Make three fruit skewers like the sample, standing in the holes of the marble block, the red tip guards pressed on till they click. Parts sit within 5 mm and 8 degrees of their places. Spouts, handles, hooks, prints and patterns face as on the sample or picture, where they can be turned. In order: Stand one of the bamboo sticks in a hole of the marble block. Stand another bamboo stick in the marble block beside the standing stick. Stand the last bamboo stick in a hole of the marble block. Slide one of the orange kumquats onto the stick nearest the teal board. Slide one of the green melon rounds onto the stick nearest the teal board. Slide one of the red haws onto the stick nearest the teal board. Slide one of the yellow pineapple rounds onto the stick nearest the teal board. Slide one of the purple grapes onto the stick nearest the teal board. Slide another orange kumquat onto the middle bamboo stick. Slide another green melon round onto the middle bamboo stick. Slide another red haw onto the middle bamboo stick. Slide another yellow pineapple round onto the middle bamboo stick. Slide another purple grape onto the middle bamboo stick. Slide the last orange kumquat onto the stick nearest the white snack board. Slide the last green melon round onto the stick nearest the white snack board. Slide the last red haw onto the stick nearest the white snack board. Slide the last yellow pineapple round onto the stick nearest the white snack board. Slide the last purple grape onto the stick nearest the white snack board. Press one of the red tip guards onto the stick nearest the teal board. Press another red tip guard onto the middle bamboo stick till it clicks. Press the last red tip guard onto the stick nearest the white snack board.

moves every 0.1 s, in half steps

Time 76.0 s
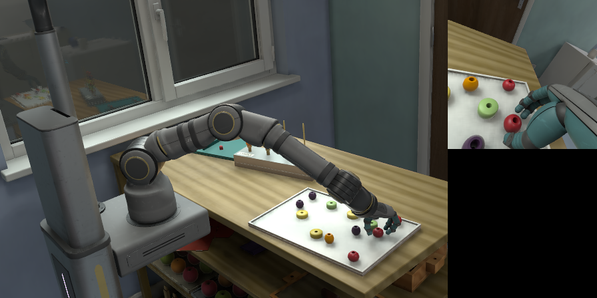C522 R576681531497595531600500509030t513517605i520560605m506560605e490602546

Rt500505500i500495500m500495500
Rt500505500i500495500m500495500
Rt500505500i500495500m500495500
Rt500503499i500499499m500499499
Rt500509498i499497499m500497499
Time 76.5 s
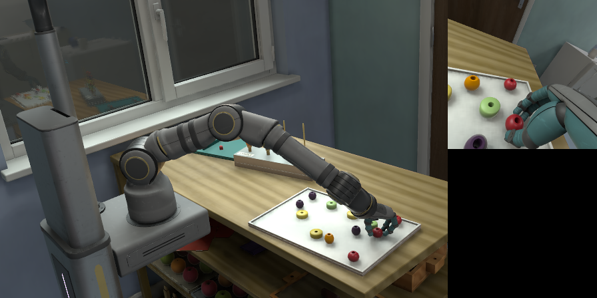C522 R576681531497595531600500509022t513520605i520555606m506555606e490602546

Rt501514496i499495498m499495497
R502500501t501514496i499494498m499494497
R502498501t501514496i499492498m499492497
R502484501m500493498
R497466505
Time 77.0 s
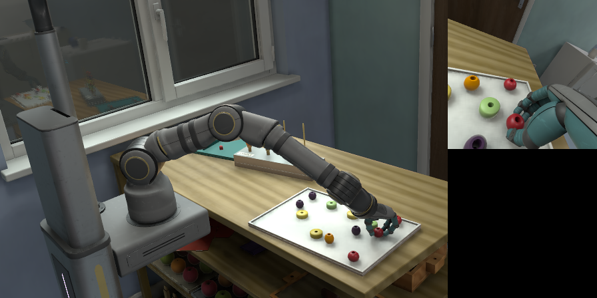C522 R576681531497595531600500509019t512523604i520555605m505555605e490602546

R491450525
R484444548500498500500
R477444577500492500500
R475446598500486500500
R470448614500482500500e469440556
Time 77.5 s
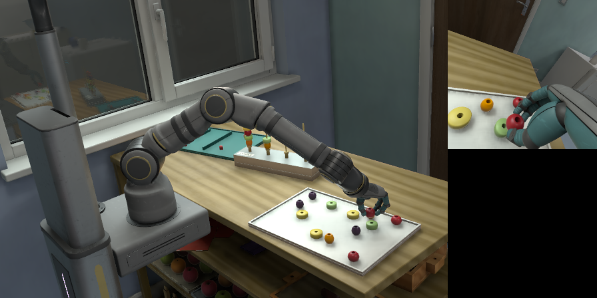C522 R573670542497595531599499512019t512523604i520555605m505554605e486590552

R468448622500480500500
R468448626499478502500
R467448628499478502500
R465450627501478503500
R463450626502478501500
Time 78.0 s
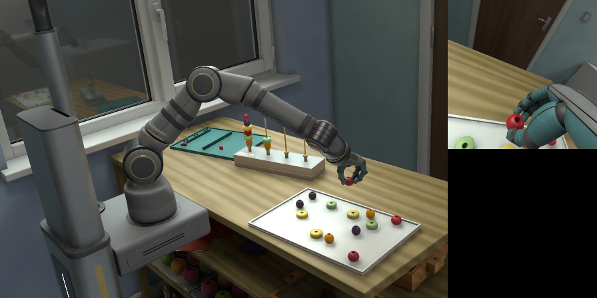C522 R565659569492595529596500527019t512523604i520555605m505554605e478579563

R462450625502478501500
R459450626500478500500
R455450624500478500500t503513496m500494498
R454450623500478500500
R450452621502478501500
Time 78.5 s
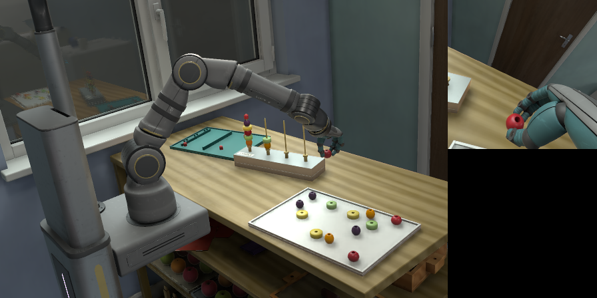C522 R556648595487595528591500542019t513523604i520555605m505554605e468572570

R447454622502478501500
R444456620500478500500
R440458620500478500500
R436460618500478500500
R434464617502478501500
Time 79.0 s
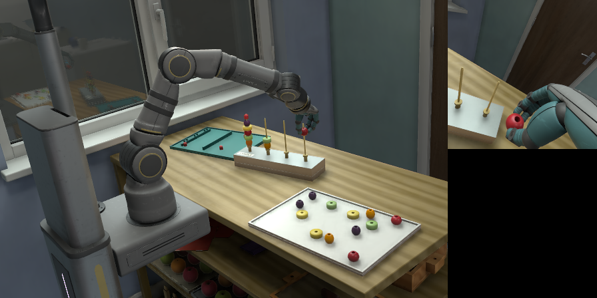C522 R545640619484595525583500555019t513523604i520555605m505554605e460568574

R434468617500478500500
R432474620499478502500
R430480621500478500500
R431488619502480501500e484506537
R434496612502480501500
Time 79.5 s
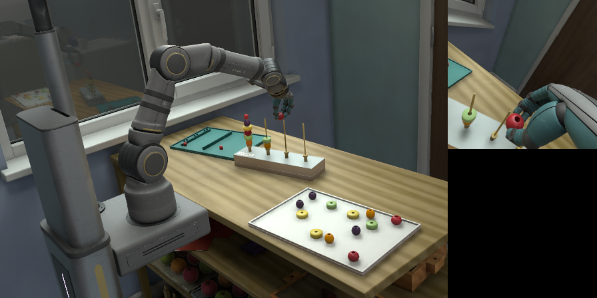C522 R528634647479595522572500569019t513523604i520555605m505554605e455568580

R441502605502482501500
R454510582500484500500
R467516559500488500500
R482514531
R492508514
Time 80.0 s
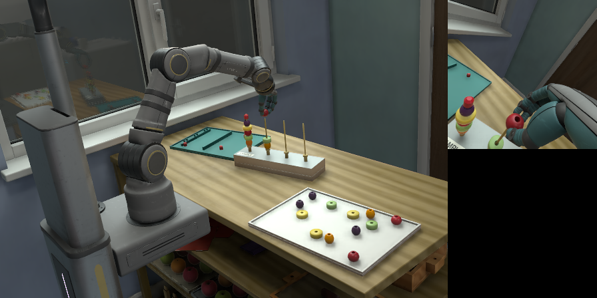C522 R518636664476595519564500576019t513523604i520555605m505554605e455571586

hold
hold
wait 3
R504498497
Rt501513497
hold
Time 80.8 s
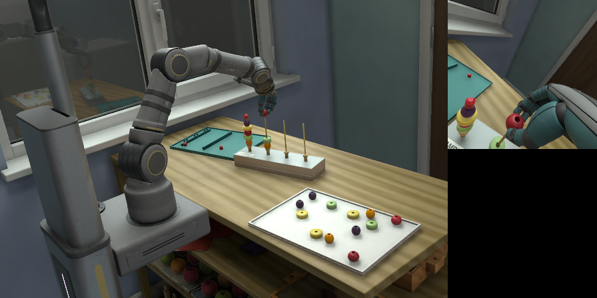C522 R518636664476595520564500577019t513523604i520555605m505554605e455571586

R502500497
hold
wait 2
R500502500
R500506500
R500510500
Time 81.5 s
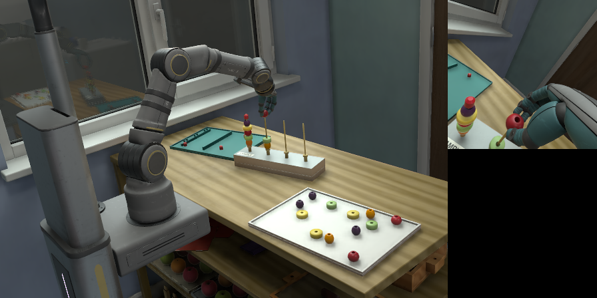C522 R518636664476595520564500577019t513523604i520555605m505554605e455571586

R503514499
R503518499
R501526498
R501544498
R501564498
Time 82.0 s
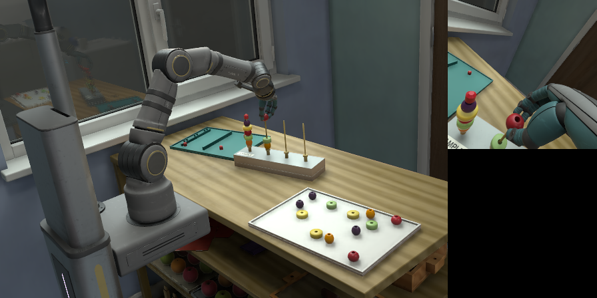C522 R518640664476595520564500577019t513523604i520555605m505554605e456571587

R502582501
R500586500
R500572500
R498552499
R501530498t501514496i498492498m500495498
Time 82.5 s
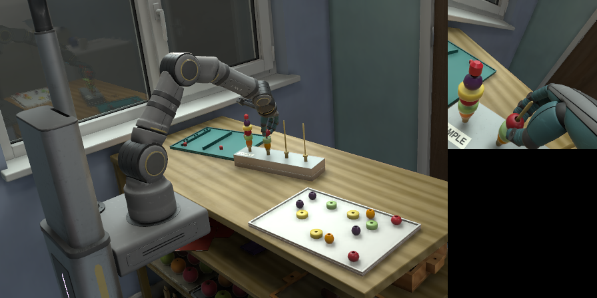C522 R518655664476595520564500577019t513523604i520555605m505554605e461575589

hold
hold
hold
R500502500t501510497i499494498m500496499
R500498500t500503499i500498499m500499499
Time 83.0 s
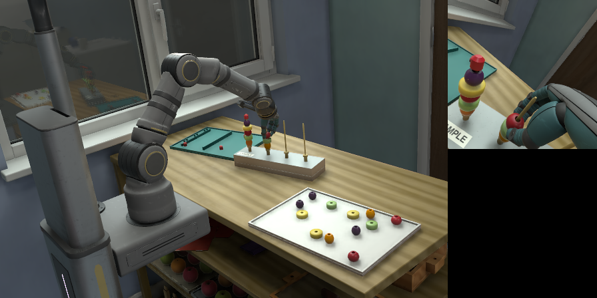C522 R518656664476595520564500577019t513523604i520555605m506554605e461575589

R500496500t500499500i500501500m500501500
R501492498t500499500i500502500m500501500
R505480496t500499500i500502500m500502500
R510464494t500498500i500502500m500502500
R513444493t500495500i500505500m500506500
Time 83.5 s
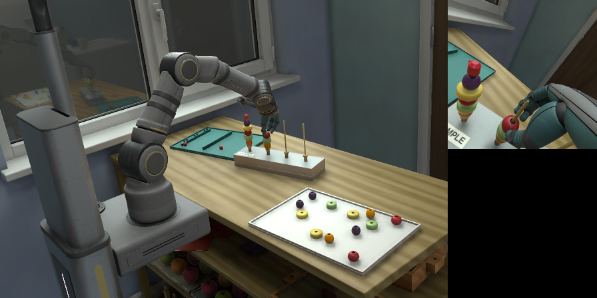C522 R519653663476595520564500576025t513520604i520558605m506557605e461575588

R511426492t500490500i500511500m500511500
R509406492500502500500t500488500i500513500m500514500
R511392488498504499500
R529396466499504497500
R549414441499504497500
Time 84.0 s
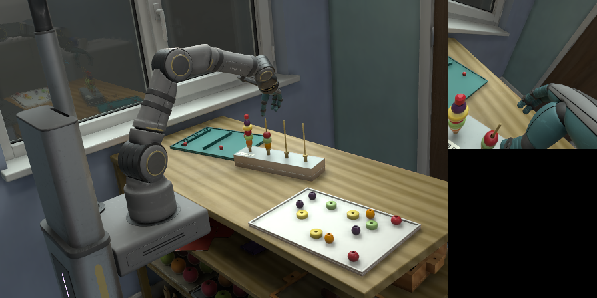C522 R523632660478596520566500575051t513508604i520571605m506571605e456571585

R571448414499504497500
R583478402t500499500
R586504397499502497500
R587520395499502497500
R584532396497504496500e542522487
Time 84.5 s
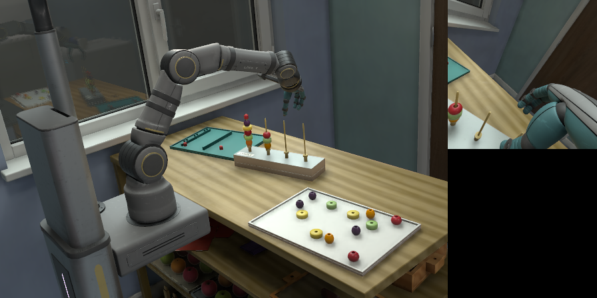C522 R540630639480596520567499574052t513507604i520572605m506572605e462571580

R580540394
R574546393497504496500
R568548391499504497500
R563552388499504497500
R555554386499504497500
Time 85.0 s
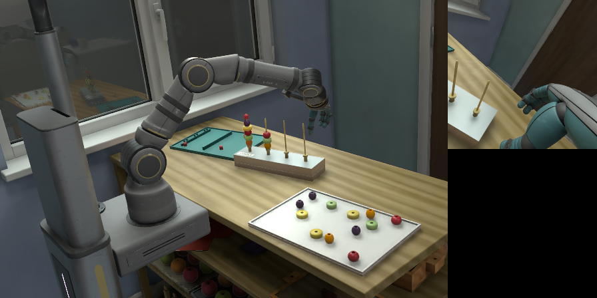C522 R556640616482597519569498572052t513507604i520572605m506572605e472577575

R547558384497504496500
R539556382497504496500
R530558381497504496500
R525560379499504497500
R520560378499504497500
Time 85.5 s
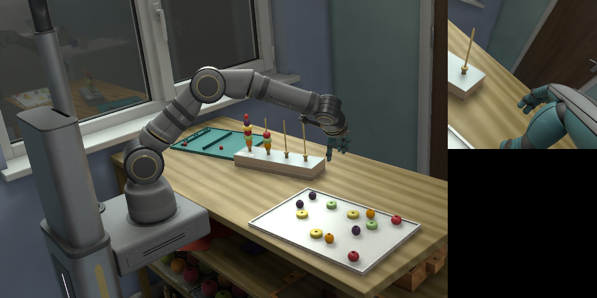C522 R563653590485597519571497570052t513507604i520572605m506572605e479582567

R516560378499504497500
R513562379497504496500
R511564382
R513564391497504498500e530544459
R512564406e528548463
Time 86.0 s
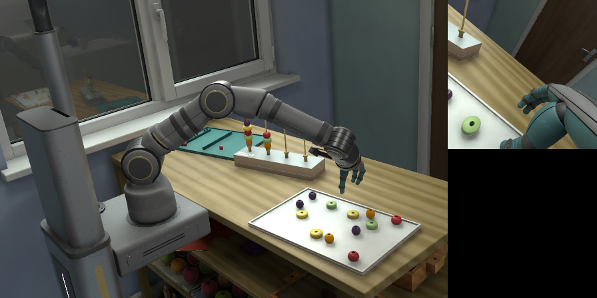C522 R567666565488598518573497568052t513507604i520572605m506572605e486590556

R510560432498504499500e525544473
R506552457499502497500
R504534481
hold
hold
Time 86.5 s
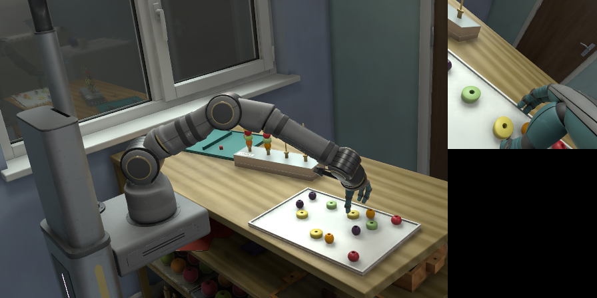C522 R568675558489598518574496567052t513507604i520572605m506572605e489596552

hold
hold
hold
R499500502
R498500503
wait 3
R500516504t500503500i500497500m500497500
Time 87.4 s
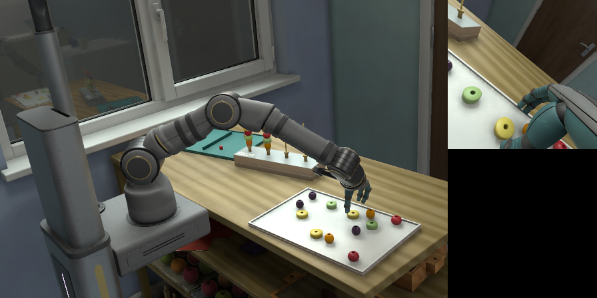C522 R568675558489598518574496567052t513507604i520572605m506572605e489596552

R499532506t500505500i500495500m500495500
R498540508t500505500i500495500
R497534505t500505500i500495500m500495500
R497522505t500504500i500495500m500495500
R498514503t500504500i500495500m500495500
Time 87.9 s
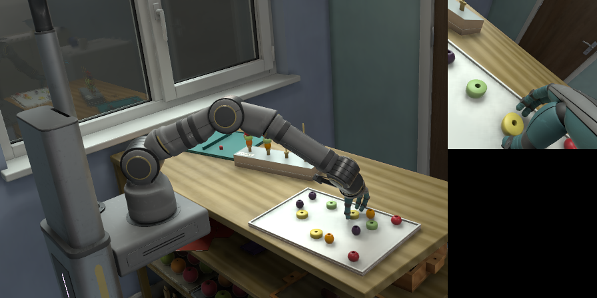C522 R567681559489598518574496567039t513513604i520565605m506565605e490599552

R499506502t500504500i500495500m500495500
Rt500504500i500495500m500495500
Rt500504500i500495500m500495500
Rt500504500i500495500m500495500
Rt500499500i500501500m500495500
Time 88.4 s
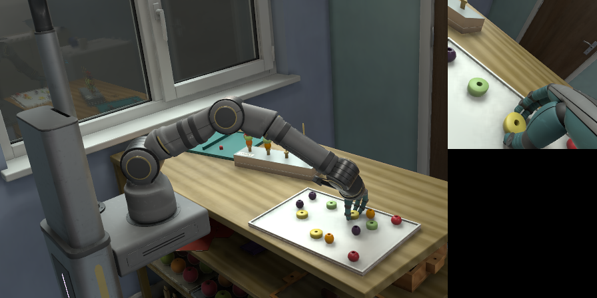C522 R567682559489598518574496567029t513517605i520559605m506558605e490599552

Rt500505499i499499499m500499499
Rt501511498i499496499m500498499
R500496500t501516497i499493499m499496498
R500482500t501514497
R500466504t501513497i499492499m500493498
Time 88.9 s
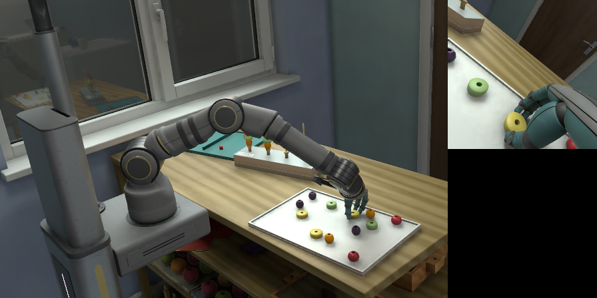C522 R567681559489598518574496567026t513519604i520558605m505558605e490599552

R493450521i499492498
R484442544
R477436570500498500500
R471434589500494500500
R467434603499492502500
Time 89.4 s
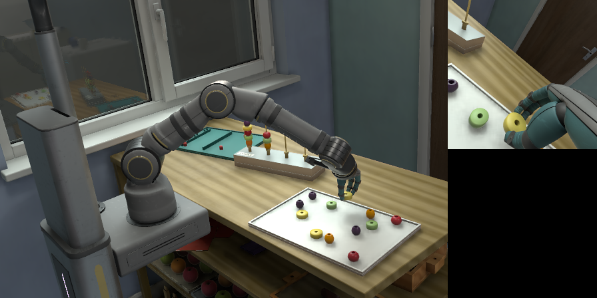C522 R564670569489598517573496568026t513519604i520557605m506557605e485588557

R465434611501490503500
R465434616502492501500
R464434617502492501500
R461434618500492500500
R459434617500490500500
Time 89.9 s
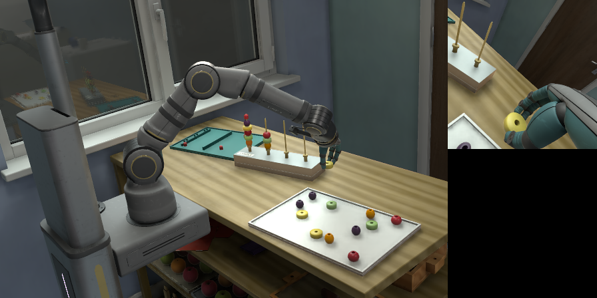C522 R556655593488598517569496572026t513519604i520557605m506557605e475577566

R456434615500490500500e452468540
R454436614500490500500
R449438616500492500500
R447442615502492501500
R442446614502492501500
